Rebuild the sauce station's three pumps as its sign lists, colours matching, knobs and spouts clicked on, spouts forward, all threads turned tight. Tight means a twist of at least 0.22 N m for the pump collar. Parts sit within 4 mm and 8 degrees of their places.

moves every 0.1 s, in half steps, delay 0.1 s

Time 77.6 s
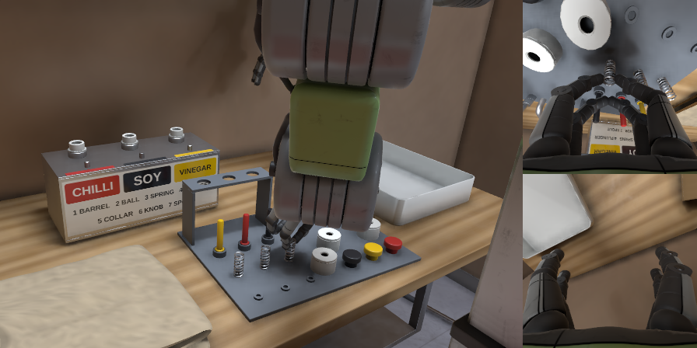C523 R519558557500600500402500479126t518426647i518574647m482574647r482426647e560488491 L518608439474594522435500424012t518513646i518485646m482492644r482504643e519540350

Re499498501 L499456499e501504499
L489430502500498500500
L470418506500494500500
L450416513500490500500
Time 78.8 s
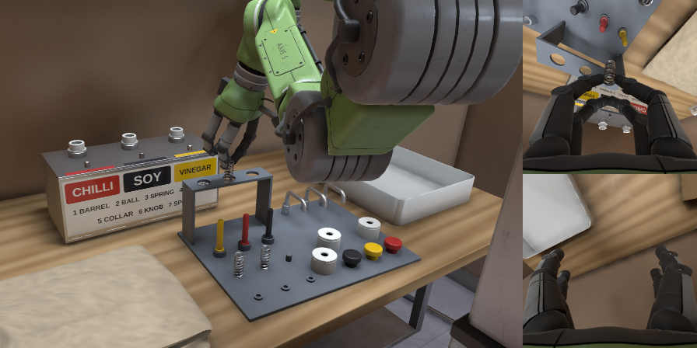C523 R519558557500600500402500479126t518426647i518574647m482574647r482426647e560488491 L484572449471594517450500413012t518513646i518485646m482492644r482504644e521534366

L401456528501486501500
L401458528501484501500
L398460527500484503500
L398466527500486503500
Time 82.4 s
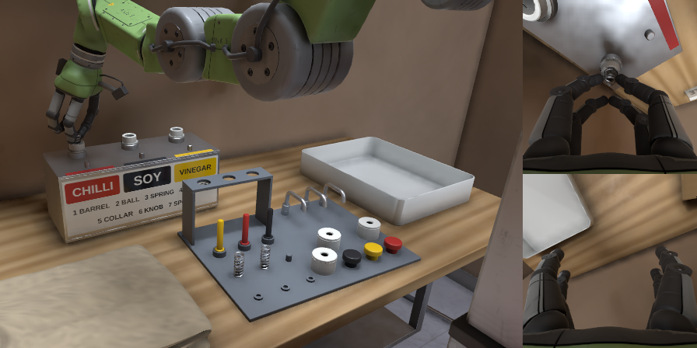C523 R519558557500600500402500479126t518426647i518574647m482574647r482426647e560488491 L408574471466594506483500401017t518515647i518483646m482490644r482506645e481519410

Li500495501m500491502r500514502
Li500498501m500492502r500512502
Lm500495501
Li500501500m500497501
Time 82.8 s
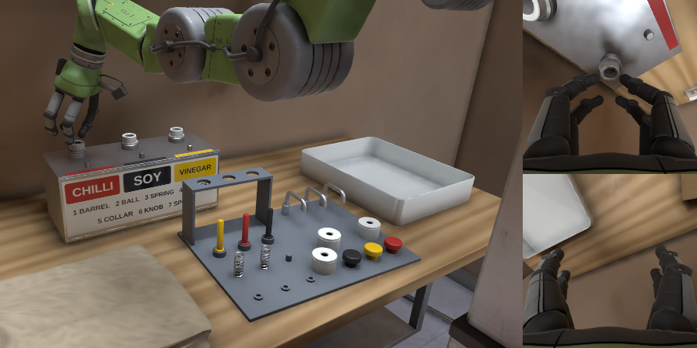C523 R519558557500600500402500479126t518426647i518574647m482574647r482426647e560488491 L408573471466594506483500401027t518521647i518478646m482483645r482517646e481519410

Lr500502500
L503486497
L503462497m500499500
L513452494501502501500
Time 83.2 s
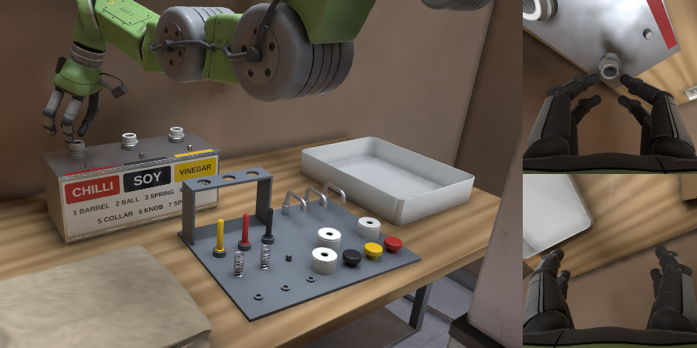C523 R519558557500600500402500479126t518426647i518574647m482574647r482426647e560488491 L408572471466594506483500401027t518522647i518478647m482479646r482522646e481519410

L529460487500504500500
L554478476500506500500
L577488468500510500500
L594502461499512499500
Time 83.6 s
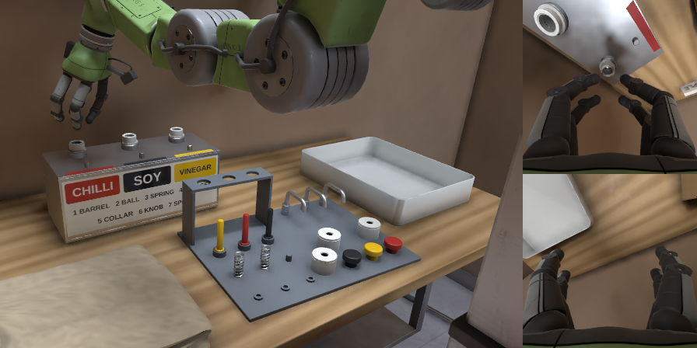C523 R519558557500600500402500479126t518426647i518574647m482574647r482426647e560488491 L414565469466594507480500402027t518522647i518478647m482478646r482522646e486519406

L603508458499514499500
L604516457499514499500
L604522457499514499500
L603526458499516499500
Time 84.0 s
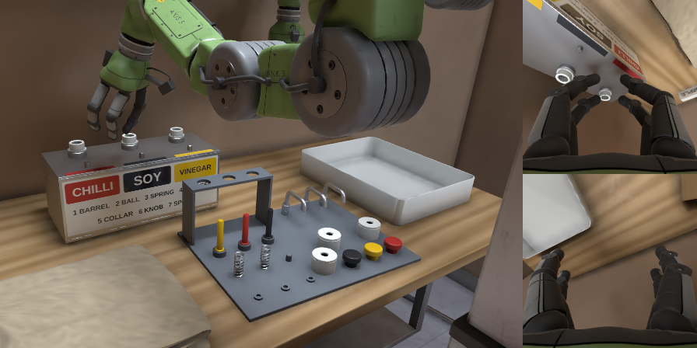C523 R519558557500600500402500479126t518426647i518574647m482574647r482426647e560488491 L434566461467594510471500404027t518522647i518478647m482478646r482522646e500527394

L603528458499516499500
L601530460500516497500
L601532460500516497500
L603534458499518499500
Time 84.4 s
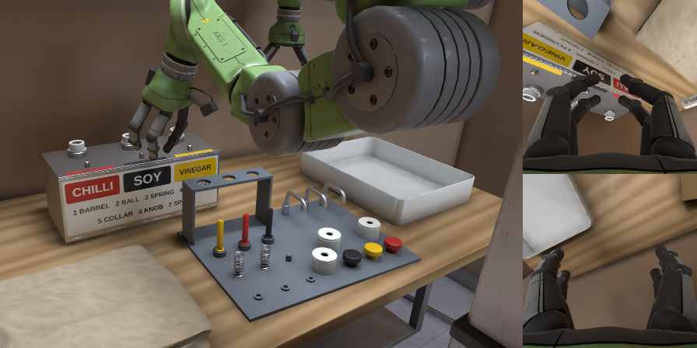C523 R519558557500600500402500479126t518426647i518574647m482574647r482426647e560488491 L457572452468594515459500409027t518522647i518478647m482478646r482522646e513532379

L603538458500518500500
L600540458500516500500
L597542458499516499500
L597544461499516499500
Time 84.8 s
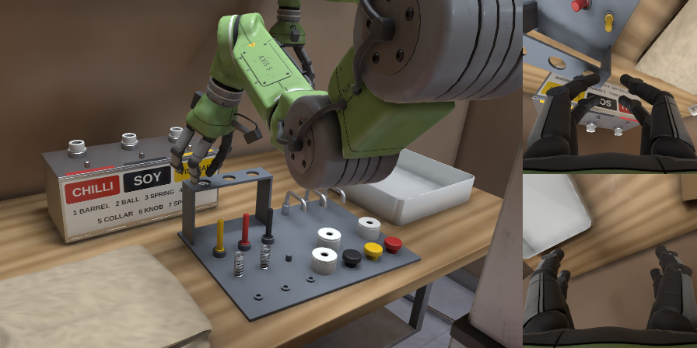C523 R519558557500600500402500479126t518426647i518574647m482574647r482426647e560488491 L475579445469594518449500414027t518522647i518478647m482478646r482522646e523535363

L594546461500516497500
L593550462500514497500
L588556463499514499500
L572556470500512500500
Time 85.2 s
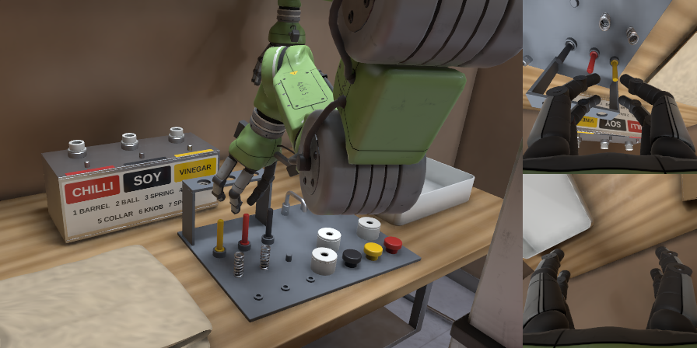C523 R519558557500600500402500479126t518426647i518574647m482574647r482426647e560488491 L497590436472594521439500420027t518522647i518478647m482478646r482522646e524535348

L551552478501508499500
L529538487501506499500
hold
L503504497
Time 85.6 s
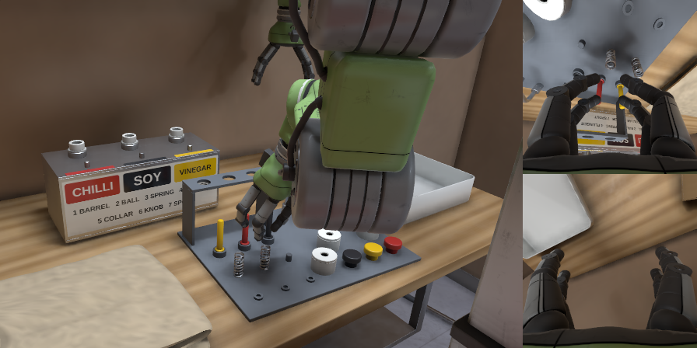C523 R519558557500600500402500479126t518426647i518574647m482574647r482426647e560488491 L507599432473594523435500424027t518522647i518478647m482478646r482522646e521535341

hold
hold
L501516499
L501534499t500497500i500503500m500502500r500498500
L500542500t500495500i500505500m500505500r500495500
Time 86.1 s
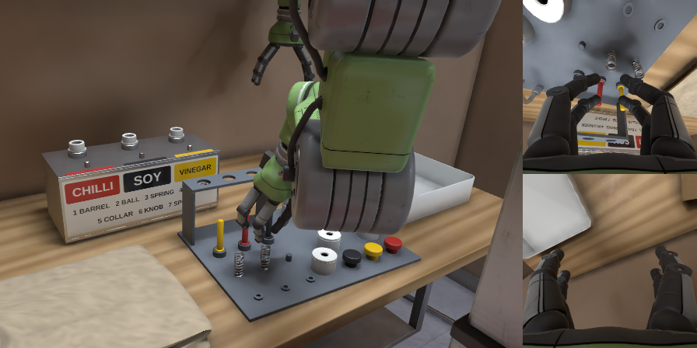C523 R519558557500600500402500479126t518426647i518574647m482574647r482426647e560488491 L507600432474594523435500424027t518522647i518478647m482478646r482522646e521536341

L499538499t500495500i500505500
L500522497t500495500i500505500m500505500r500495500
Lt500495500i500505500m500505500r500495500
Lt500495500i500505500m500505500r500495500
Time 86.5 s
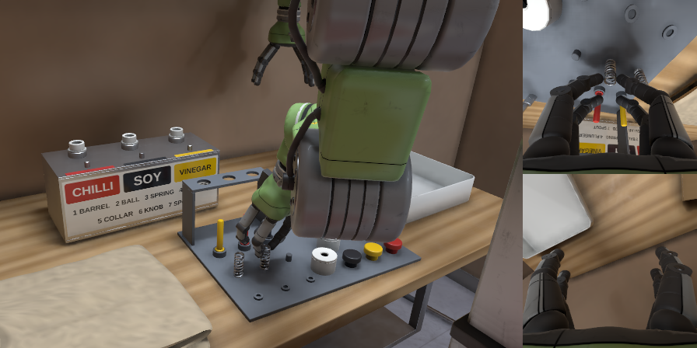C523 R519558557500600500402500479126t518426647i518574647m482574647r482426647e560488491 L506608433474594523435500424017t518516647i518483647m482483646r482517646e521538342

L501500499t500501500i500501500m500505500r500495500
Lt500498499i500503499m500501500r500499500
Lt500493497i500509496m500506497r500494497
Lt500488496i500515494m500511495r500489495
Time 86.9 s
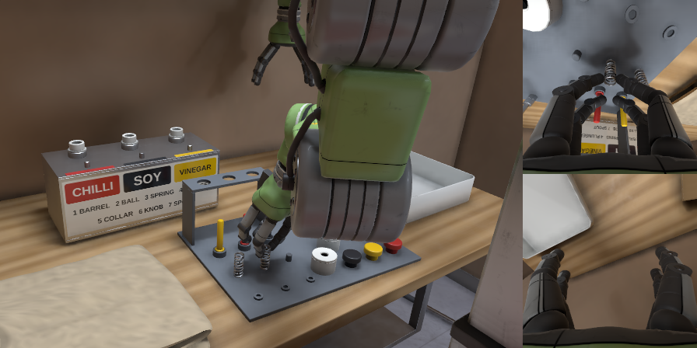C523 R519558557500600500402500479126t518426647i518574647m482574647r482426647e560488491 L506608433474594523435500424015t518516647i518484647m482488646r482512647e521538342

Lt500486494i500518492m500514493r500486493
Lt500487495m500510496r500490496
hold
L501494499i500518493
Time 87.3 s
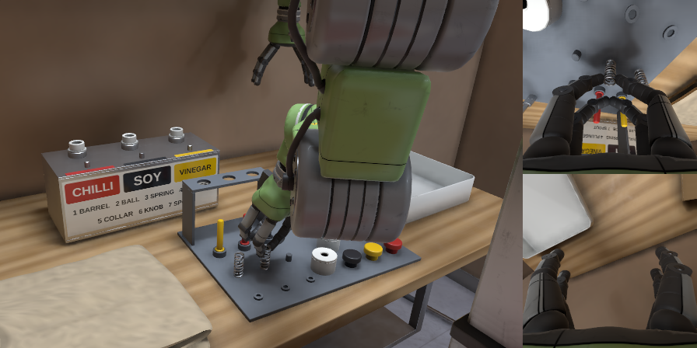C523 R519558557500600500402500479126t518426647i518574647m482574647r482426647e560488491 L506608433474594523435500424012t518513646i518485647m482494643r482506643e521538342

L501466499
L500436500
L493416504499498499500
L482410510
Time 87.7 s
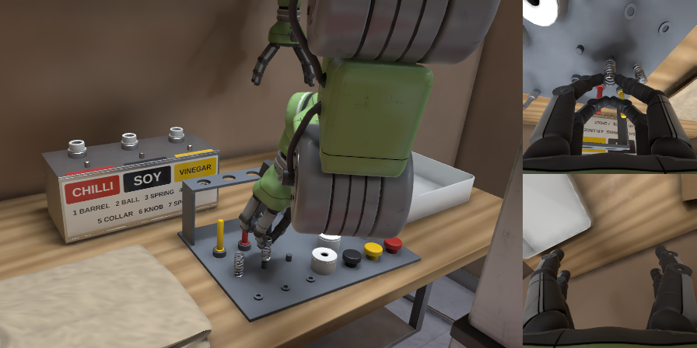C523 R519558557500600500402500479126t518426647i518574647m482574647r482426647e560488491 L506602433474594523435500424012t518513647i518485647m482494644r482506644e521536341

L465410527500498500500
L446416541
L431426552
L424436556499498501500
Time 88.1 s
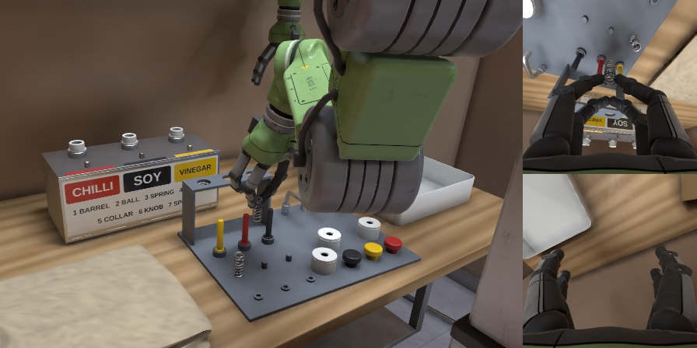C523 R519558557500600500402500479126t518426647i518574647m482574647r482426647e560488491 L499583438474594523436501424012t518513647i518485647m482494644r482506644e524533347

L421442558
L419448560501496501500
L415452561
L413458562
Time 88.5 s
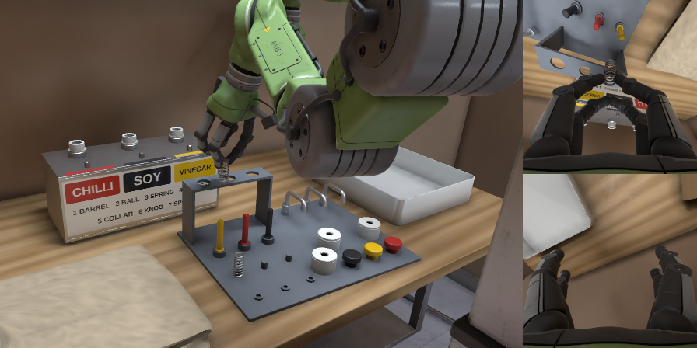C523 R519558557500600500402500479126t518426647i518574647m482574647r482426647e560488491 L483571450474594522437500423012t518513647i518485647m482494644r482506644e522532365

L413462562501498501500
L413466562
L412470566501496501500
L412474566
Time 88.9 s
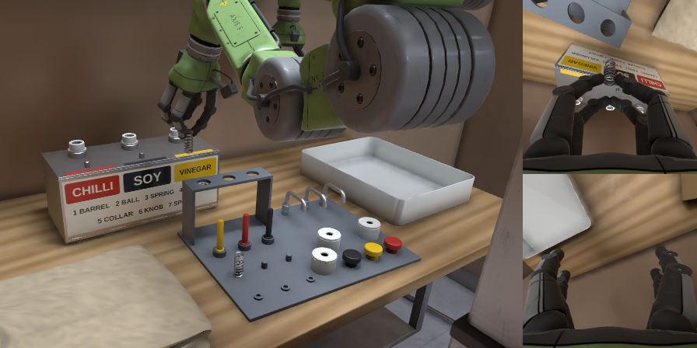C523 R519558557500600500402500479126t518426647i518574647m482574647r482426647e560488491 L464564464474594521438500422012t518513647i518485647m482494644r482506644e513528384

L412480566501498501500
L412486566501498501500
L412496566
L418506561
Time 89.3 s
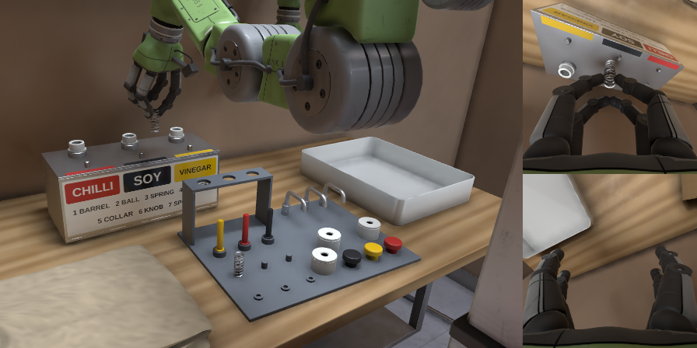C523 R519558557500600500402500479126t518426647i518574647m482574647r482426647e560488491 L445559478473594520439500421012t518513647i518485647m482494644r482506644e500521401

L441520545
L465528527503498503500
L488522511
L500508503
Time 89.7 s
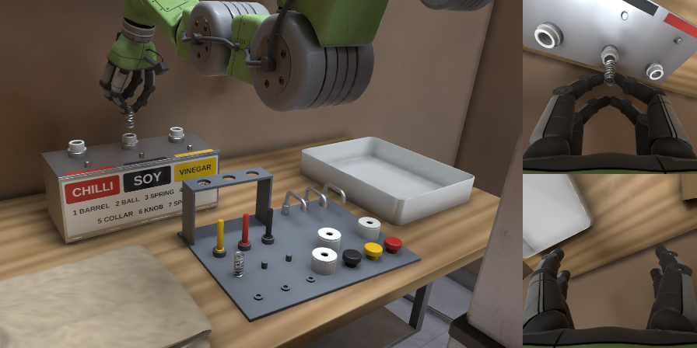C523 R519559558500600500402500479126t518426647i518574647m482574647r482426647e560488491 L431562488473594520440500420012t518513647i518485647m482494644r482506644e491516411

hold
hold
hold
hold
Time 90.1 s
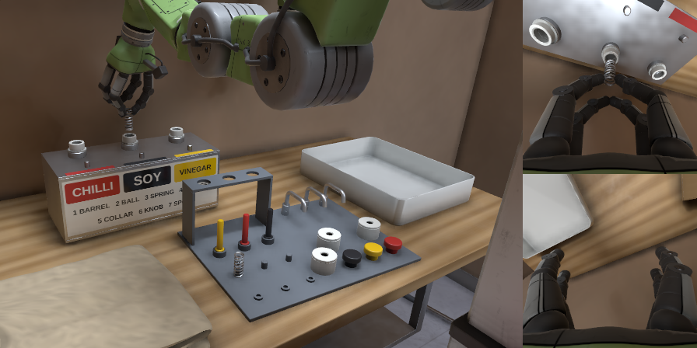C523 R519558557500600500402500479126t518426647i518574647m482574647r482426647e560488491 L431563489472594521440500420012t518513647i518485647m482494644r482506644e491517411

L501500499
hold
L503500497
hold
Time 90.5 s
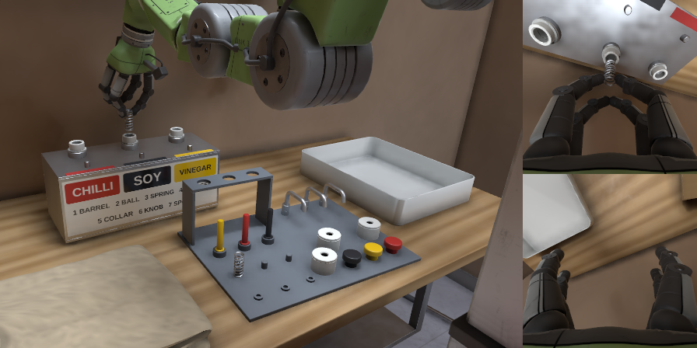C523 R519558557500600500402500479126t518426647i518574647m482574647r482426647e560488491 L431564489472594521440500420012t518513647i518485647m482494644r482506644e491517411

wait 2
L502510496
L503520494
L502526496
L500526497
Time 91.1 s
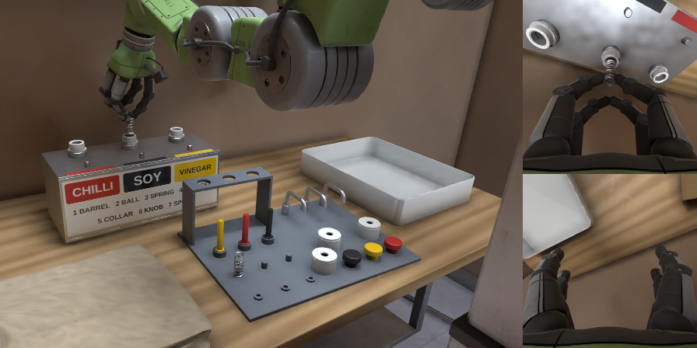C523 R519558557500600500402500479126t518426647i518574647m482574647r482426647e560488491 L432566488472594521440500420012t518513647i518485647m482494644r482506644e491518411

L502532496
L503534497
L503522497
hold
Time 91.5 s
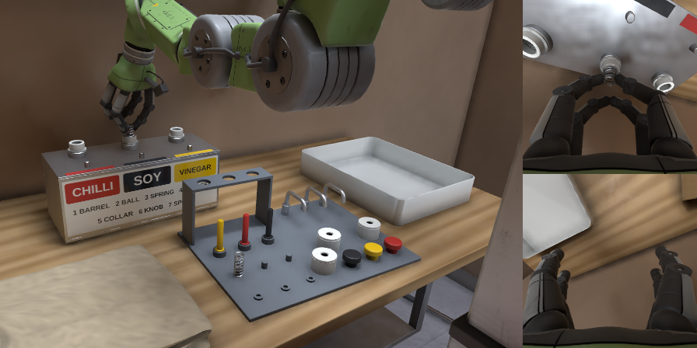C523 R519558557500600500402500479126t518426647i518574647m482574647r482426647e560488491 L431573488472594521440500420012t518513647i518485647m482494644r482506644e492521411

hold
hold
L500500497
Lt500494498i500510497m500504498r500496498
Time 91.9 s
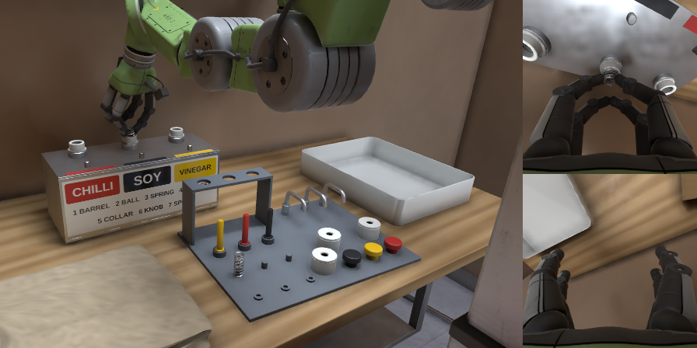C523 R519558557500600500402500479126t518426647i518574647m482574647r482426647e560488491 L432574488472594521440500420012t518513647i518485647m482494644r482506644e492521410

L501498499t500501500i500501500m500501500r500499500
L501496499i500499500m500499500r500501500
Lt500501500i500498500m500498500r500502500
Lt500501500i500498500m500498500r500502500
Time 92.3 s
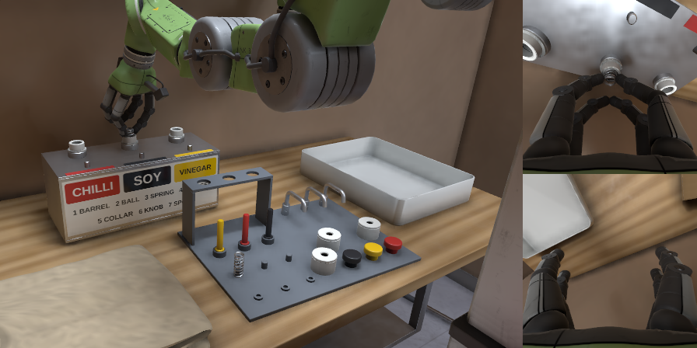C523 R519558557500600500402500479126t518426647i518574647m482574647r482426647e560488491 L431574488472594521440500420014t518515647i518484647m482493644r482507644e492521411

Lt500503500i500498500m500497500r500503500
Lt500507499i500494499m500490501r500510501
Li500495499m500489502r500511502
Li500497499m500490502r500510502
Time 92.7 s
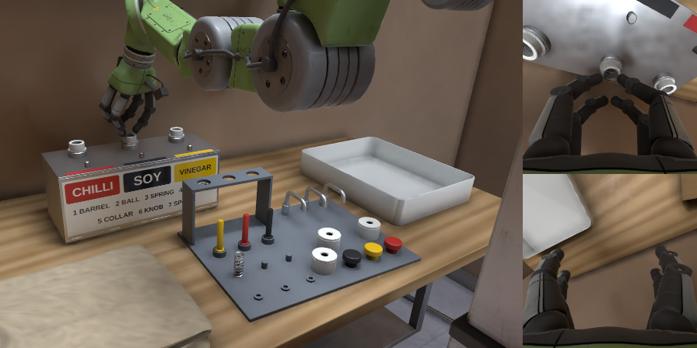C523 R519558557500600500402500479126t518426647i518574647m482574647r482426647e560488491 L431574488472594521440500420021t518518647i518481647m482489644r482511644e492521411

Lt500501500i500499500
Lm500496501r500503501
L502496496
Lr500502500
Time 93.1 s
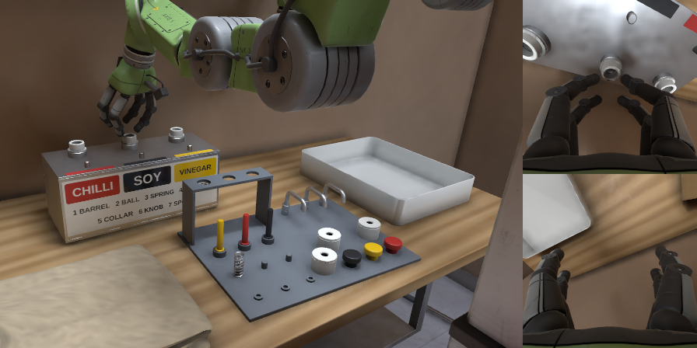C523 R519558557500600500402500479126t518426647i518574647m482574647r482426647e560488491 L431574488472594521440500420028t518522646i518478647m482480646r482520646e492521411

Lr500501500
hold
hold
L503476497
L506454495500502500500
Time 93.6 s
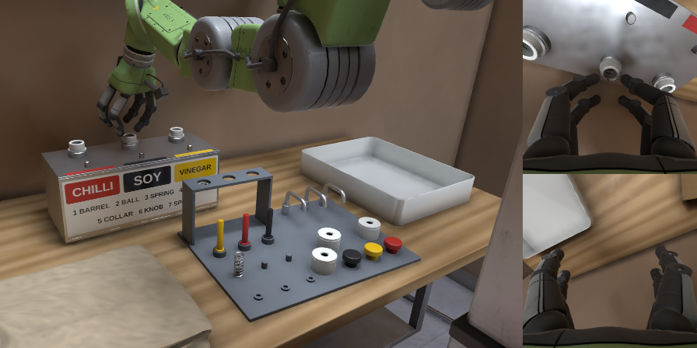C523 R519558557500600500402500479126t518426647i518574647m482574647r482426647e560488491 L431573488472594521440500420028t518522646i518478647m482478647r482522646e492521410

L514450485500504500500
L526468472500506500500
L545484454500508500500
L563496438500512500500
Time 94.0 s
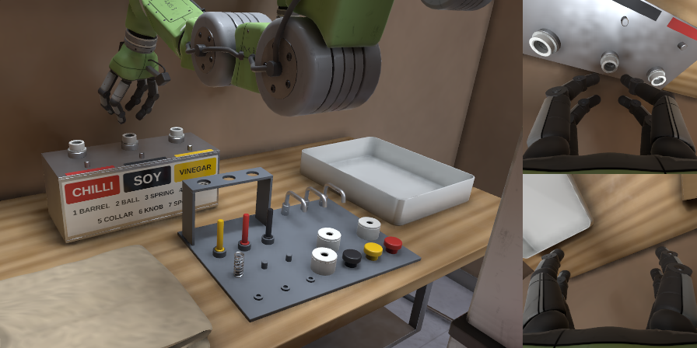C523 R519558558500600500402500479126t518426647i518574647m482574647r482426647e560488491 L434565486473594522438500421028t518522646i518478647m482478647r482522646e494520408

L573506429499514499500
L577516425499516499500
L577524425499518499500
L577530425499518499500
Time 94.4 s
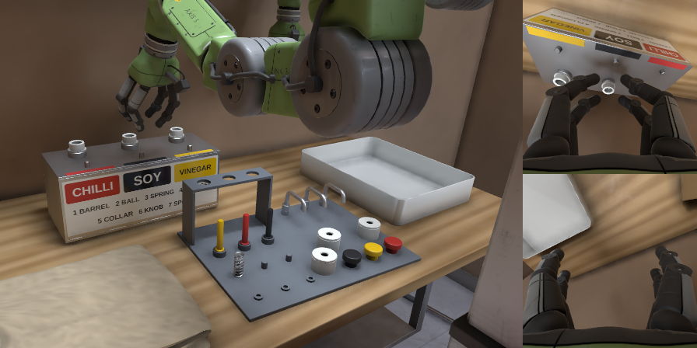C523 R519558557500600500402500479126t518426647i518574647m482574647r482426647e560488491 L448566472475594525431500428028t518522646i518478647m482478647r482522646e504527393

L576532426499518499500
L576534426499518499500
L576536426499518499500
L574540427499520499500
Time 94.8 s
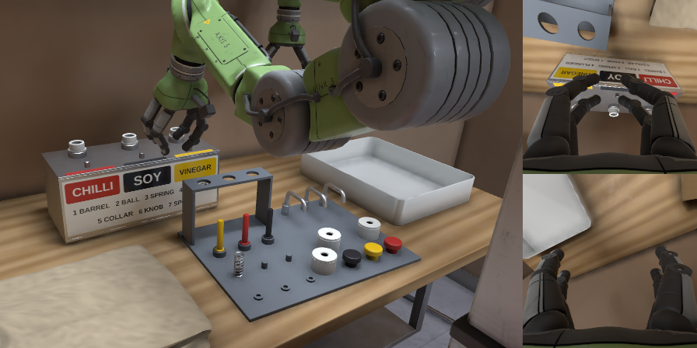C523 R519558557500600500402500479126t518426647i518574647m482574647r482426647e560488491 L464572457478594527422500437028t518522646i518478647m482478647r482522646e516532375

L574544427499520499500
L573546429499518499500
L570548431500516500500
L569552433500516500500
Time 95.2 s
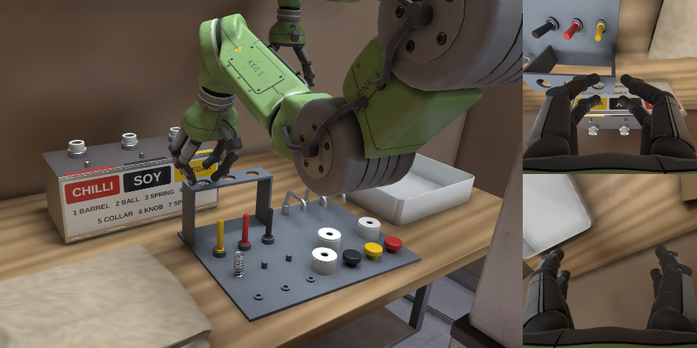C523 R519558557500600500402500479126t518426647i518574647m482574647r482426647e560488491 L479581443482594530414500448028t518522646i518478647m482478647r482522646e526534356

L566556435500516500500
L560560441499516499500
L545558454499512499500
L528548472500508500500
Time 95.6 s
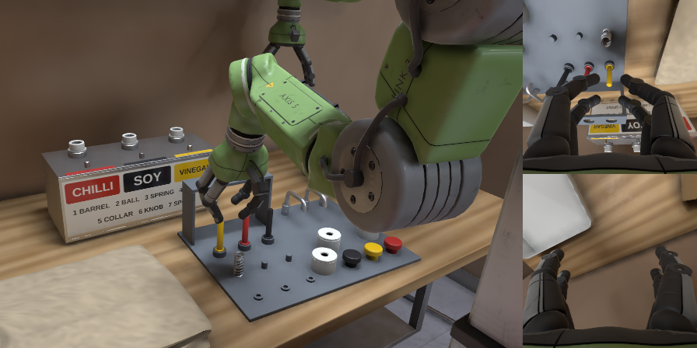C523 R519558557500600500402500479126t518426647i518574647m482574647r482426647e560488491 L493592430485594531409500458028t518522646i518478647m482478647r482522646e533534339

L513528488
L504510496
hold
hold
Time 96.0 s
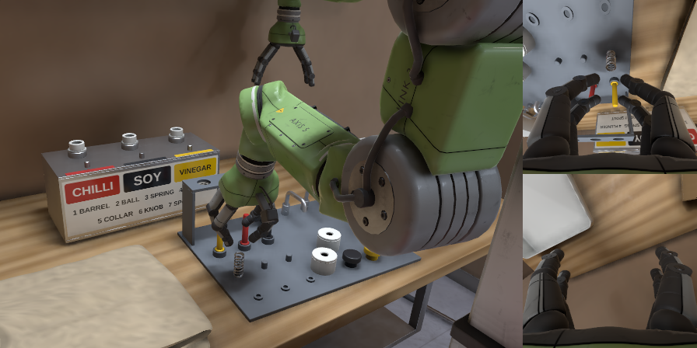C523 R519558557500600500402500479126t518426647i518574647m482574647r482426647e560488491 L496599426486594532408500462028t518522646i518478647m482478647r482522646e534535335

L501516499
L500534500t500498500i500503500m500503500r500498500
L499542499t500496500i500505500m500505500r500495500
L500538497t500496500i500505500
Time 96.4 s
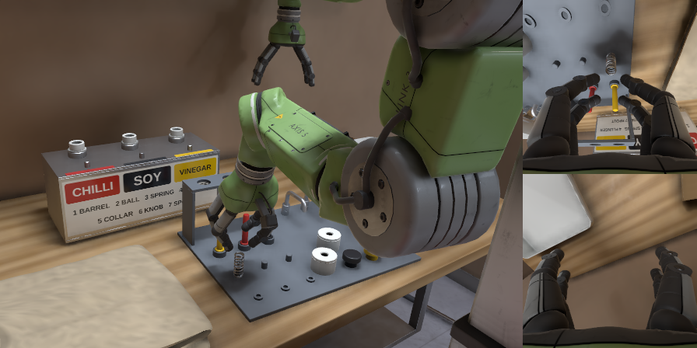C523 R519558557500600500402500479126t518426647i518574647m482574647r482426647e560488491 L496603426487594532408500462028t518522646i518478647m482479647r482521646e534536335

L501522499501500499500t500496500i500505500m500505500r500495500
Lt500496500i500505500m500505500r500495500
Lt500496500i500505500m500505500r500495500
Lt500496500i500505500m500505500r500495500
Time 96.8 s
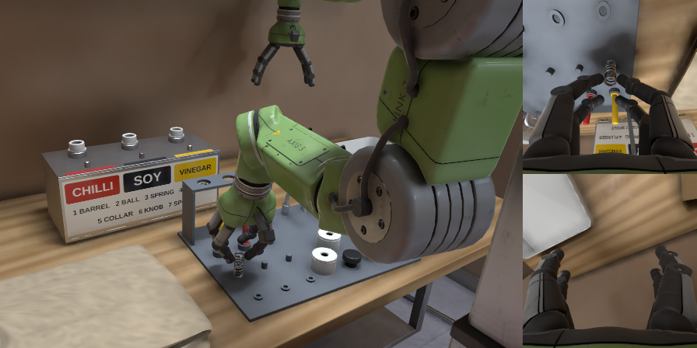C523 R519558557500600500402500479126t518426647i518574647m482574647r482426647e560488491 L496608426487594532408500462017t518517646i518484647m482485647r482516646e534538336

Lt500499500i500503499m500501500r500499500
Lt500495498i500509496m500506497r500494497
Lt500491496i500515493m500512494r500489495
Lt500488494i500517492m500514493r500486493
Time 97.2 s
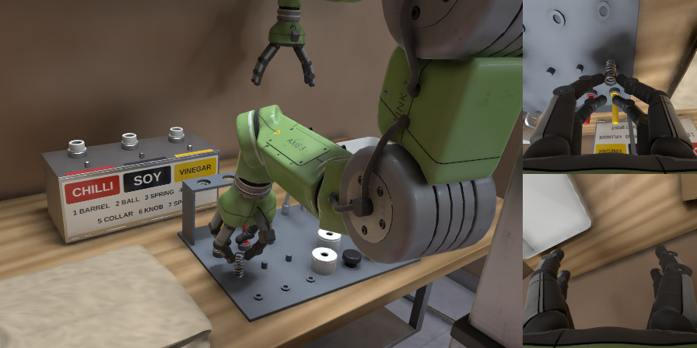C523 R519558557500600500402500479126t518426647i518574647m482574647r482426647e560488491 L496608426487594532408500462015t518516647i518485647m482488647r482512646e534538336

Lt500489495i500516493r500490495
Lt500488495i500517493m500509496r500491496
L501494499
L501468499
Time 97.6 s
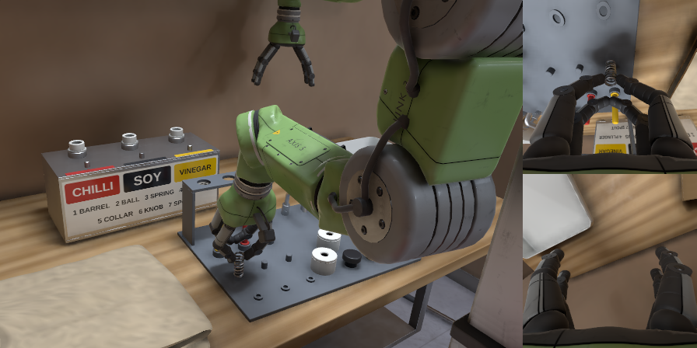C523 R519558557500600500402500479126t518426647i518574647m482574647r482426647e560488491 L496608426487594532408500462012t518515646i518487646m482494643r482506643e534538336

L500440500
L497420506
L492412515
L481412536
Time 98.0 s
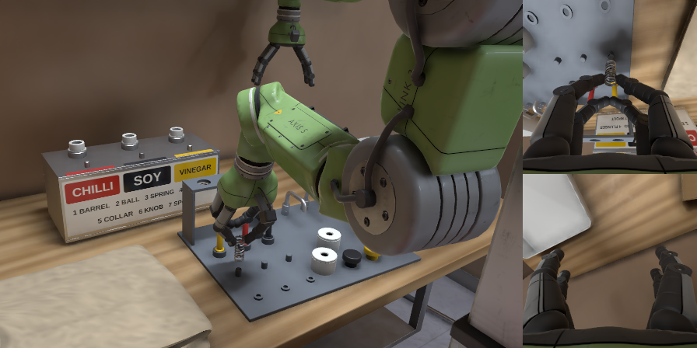C523 R519558557500600500402500479126t518426647i518574647m482574647r482426647e560488491 L496597427487594532408500462012t518515646i518487646m482494643r482506643e534535335

L472416555500498500500
L462424572
L459432577499498499500
L456440583500498500500
